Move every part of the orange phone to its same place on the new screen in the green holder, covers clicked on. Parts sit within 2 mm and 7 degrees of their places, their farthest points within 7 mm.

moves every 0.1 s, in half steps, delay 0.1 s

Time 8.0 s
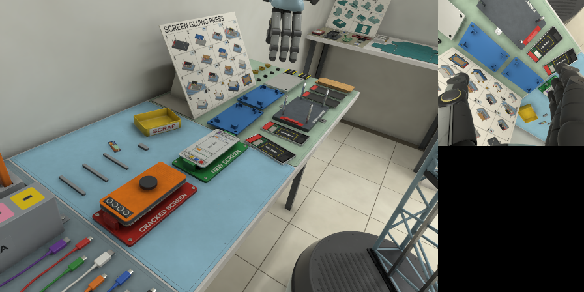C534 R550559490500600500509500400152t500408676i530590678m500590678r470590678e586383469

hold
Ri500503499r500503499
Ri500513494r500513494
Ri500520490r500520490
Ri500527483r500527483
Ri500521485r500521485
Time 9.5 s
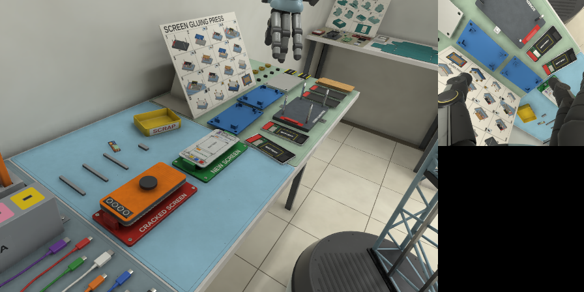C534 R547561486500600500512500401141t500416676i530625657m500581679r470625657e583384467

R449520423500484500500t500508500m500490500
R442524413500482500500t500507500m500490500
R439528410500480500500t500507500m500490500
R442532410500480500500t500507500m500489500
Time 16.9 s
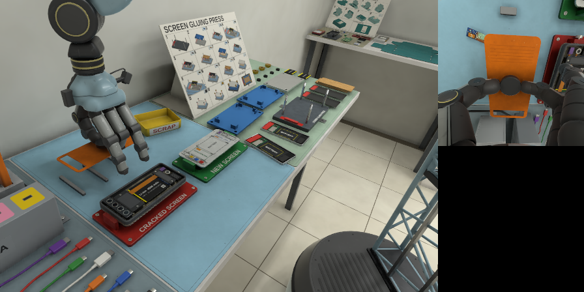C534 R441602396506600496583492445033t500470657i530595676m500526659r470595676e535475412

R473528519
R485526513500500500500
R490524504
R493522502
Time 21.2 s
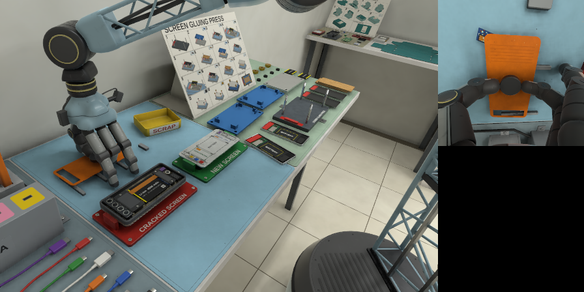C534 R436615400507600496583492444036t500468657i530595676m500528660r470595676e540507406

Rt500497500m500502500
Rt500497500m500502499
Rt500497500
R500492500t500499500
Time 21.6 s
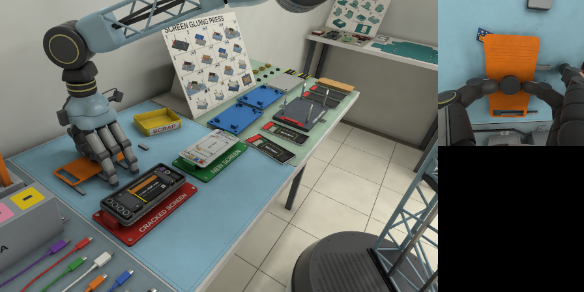C534 R436615400507600495583492444040t500466657i530595676m500529659r470595676e540507406

R501482501t500499500m500501500
R503462500t500496503i500511494m500505502r500511494
R508452494t500493508i500517491m500509507r500517491e481400529
R514446486t500492512i500517490m500511512r500517490e485394524
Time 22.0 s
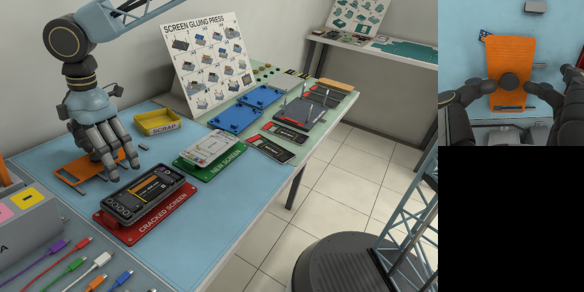C534 R436609399506600496583492444049t500462660i530604672m500534662r470604672e536489410

R528454477500500500500t500491515i500516489m500510514r500516489e490390519
R536460468501500501500t500490511i500513490m500510511r500513490
R550468460t500490506i500510492m500510506r500510492
R563474450501500501500t500490502i500506495m500511503r500506495
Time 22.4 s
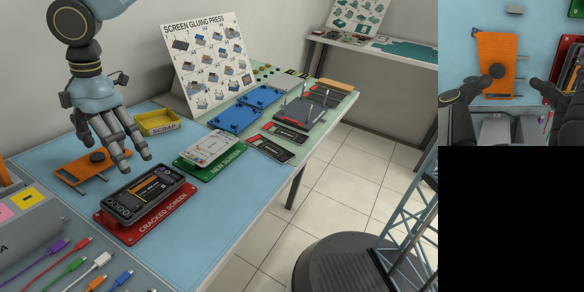C534 R444601393505600497583494444076t500449676i530621660m500549677r470621660e534466413

R571484441501500501500
R575490437501500501500
R578498437501500501500t500498500
R577500438503500503500
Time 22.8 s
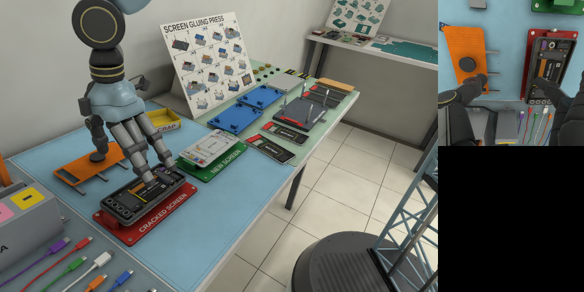C534 R459599381502600498583497444091t500442676i530624657m500556678r470624657e536448407

R570500442t500499500
R556498451501500501500
R538500470
R524500481
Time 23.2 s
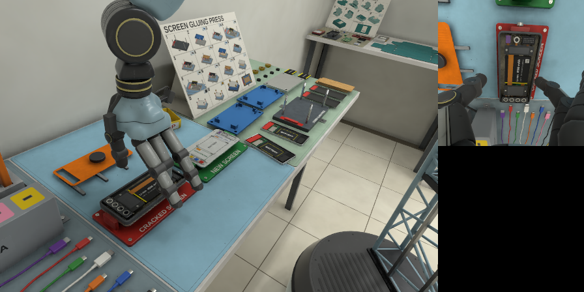C534 R471599371500600499583499444091t500442676i530624657m500556678r470624657e538439399

R511500491
hold
hold
hold
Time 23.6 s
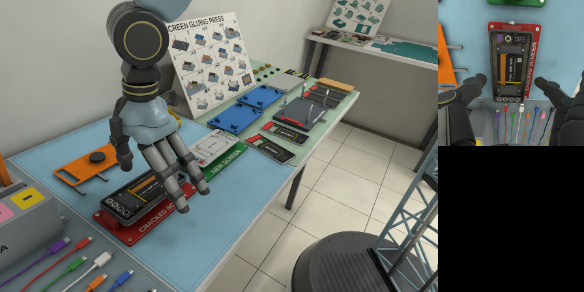C534 R473599369501600499583499444092t500441676i530624657m500556678r470624657e538439398

R500498500
hold
Re503500500
Re504504501
Re506504503
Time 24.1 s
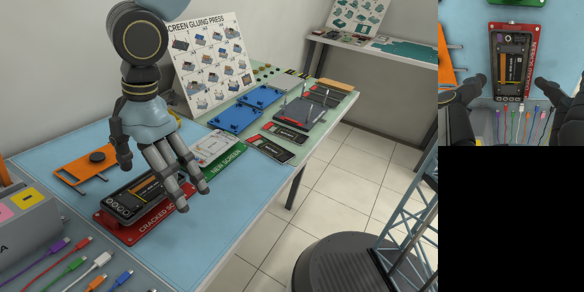C534 R473599369501600499583499444092t500441676i530624657m500556678r470624657e538439399

Re506504503
R500496500e507504504
Re507506504
Re507508504
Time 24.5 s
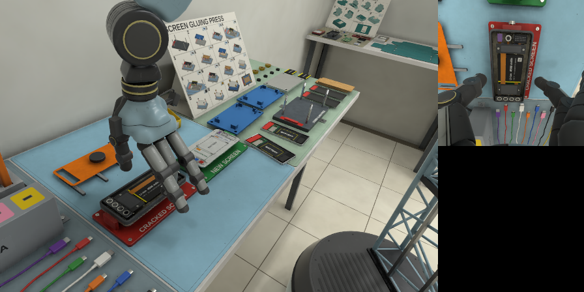C534 R473598369501600499583499444092t500441676i530624657m500556678r470624657e540440399

Re510508504
Re510512504
Re511512505
Re511512505
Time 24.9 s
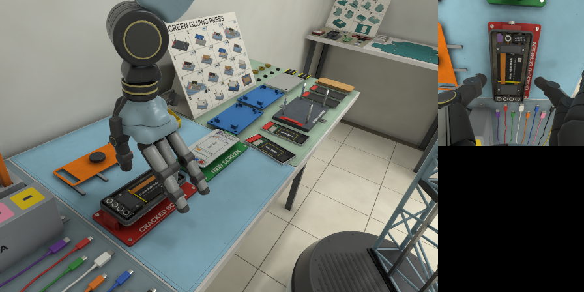C534 R473598369501600499583499444092t500441676i530624657m500556678r470624657e542442400

Re513512504
Re513514504
R500500500e513516504
Re513514504
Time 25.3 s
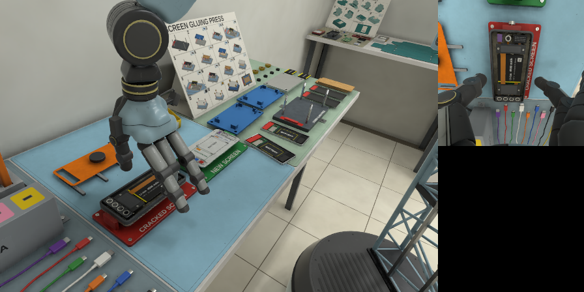C534 R473598369501600499583499444092t500441676i530624657m500556678r470624657e545445401

R500500500e510512504
Re509512503
R500502500e506512503
Re506510503
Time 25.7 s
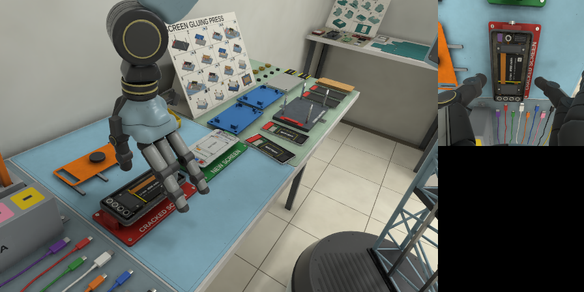C534 R473598369501600499583499444092t500441676i530624657m500556678r470624657e547447402

hold
hold
hold
hold
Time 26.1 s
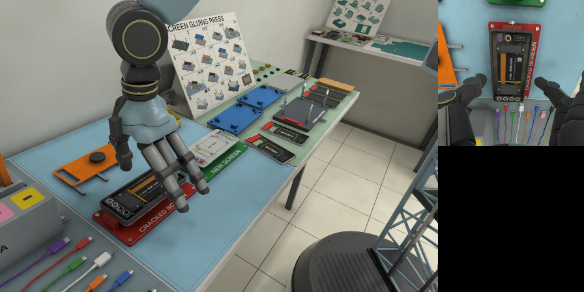C534 R473598369501600499583499444092t500441676i530624657m500556678r470624657e547448402

hold
R500502500
R500506500501500501500
R499512501
R500516500
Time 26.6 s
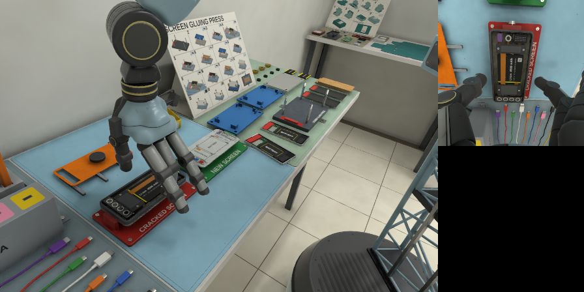C534 R473599369500600500583499444092t500441676i530624657m500556678r470624657e547448401

R500512500
hold
hold
R500508500
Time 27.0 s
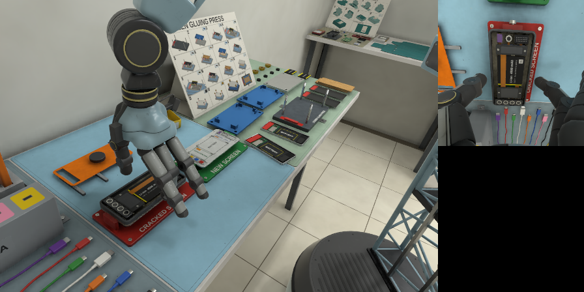C534 R473601369500600500583500444092t500441676i530624657m500556678r470624657e546449401

R501518501
R501522501
R501518499
R500516500
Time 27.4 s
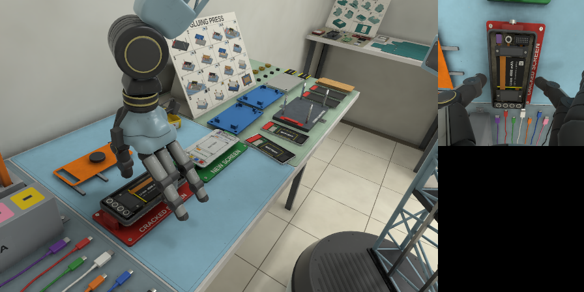C534 R473604370500600500583499444092t500441676i530624657m500556678r470624657e545452401

R500514500
R500510500
R500506500
hold
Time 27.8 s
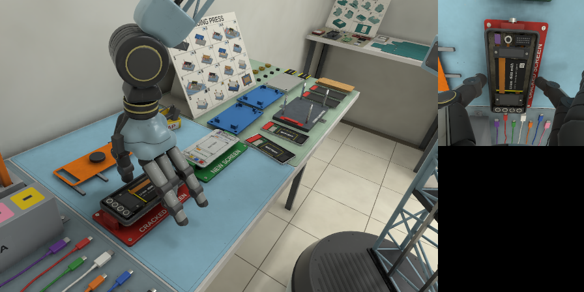C534 R473607369500600500583500444092t500441676i530624657m500556678r470624657e545453401

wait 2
Rt500503500m500497500
Rt500504500m500495500
Rt500504500
Rt500504500m500495500
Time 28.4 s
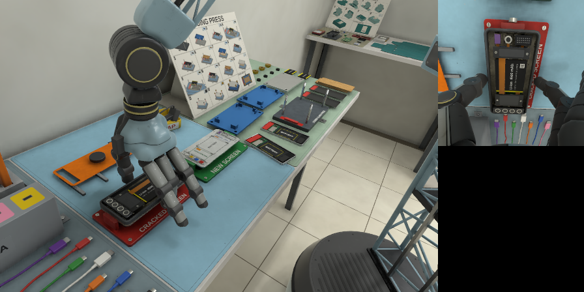C534 R473607370500600500583500444086t500444676i530624657m500553678r470624657e545453401

Rt500504500m500495500
Rt500499500m500495500
Rt500501500m500498500
Rt500504499i500498502m500494499r500498502
Rt500508500i500493506m500490499r500493506
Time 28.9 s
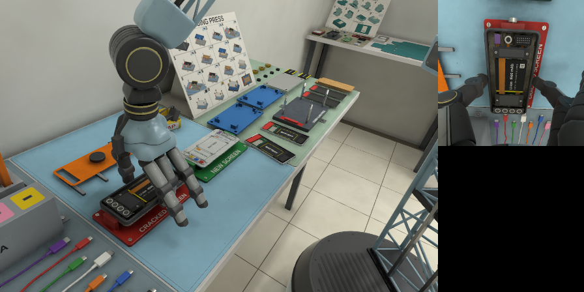C534 R473607370500600500583500444081t500445676i530624657m500549678r470624657e545453401

Rt500509500m500488499
Rt500510500i500492506m500487499r500492506
Ri500492506r500492506
Rt500509499i500492506r500492506
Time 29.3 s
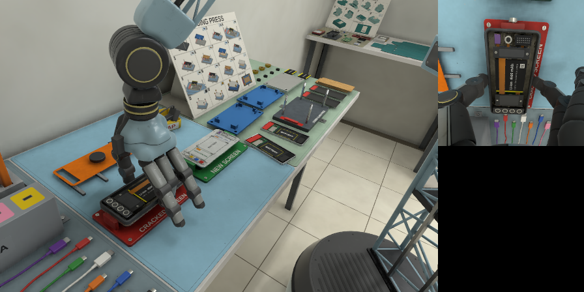C534 R473607370500600500583500444079t500447676i530615665m500549678r470615665e545453401

Ri500492505r500492505
Ri500492505r500492505
R501498499i500492505r500492505
R501494499i500492505r500492505
